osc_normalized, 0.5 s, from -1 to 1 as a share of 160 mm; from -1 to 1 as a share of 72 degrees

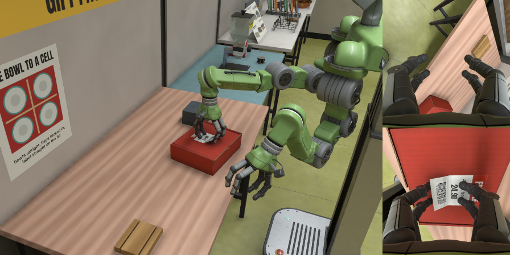R 516 228 90, -5 1 -100, 99 -16 -5, 50, tips 19 -33 147, 18 32 146, -18 32 146, -18 -37 146. L 291 562 149, 35 31 -88, 66 59 47, 70, tips 19 43 147, 18 -43 146, -18 -44 146, -18 43 147. Base. Camera 148 1356 830, 32 -80 -51, -92 -39 3

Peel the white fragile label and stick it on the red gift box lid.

[0.000, 0.000, -0.008, 0.000, 0.000, 0.000, 0.51, 0.000, 0.048, -0.013, 0.000, -0.065, -0.013, 0.000, -0.061, -0.012, 0.000, 0.052, -0.013, 0.000, 0.000, 0.000, 0.000, 0.000, 0.000, -0.11, 0.000, 0.000, 0.000, 0.000, 0.000, 0.000, 0.000, 0.000, 0.000, 0.000, 0.000, 0.000, 0.000, 0.000, 0.000]
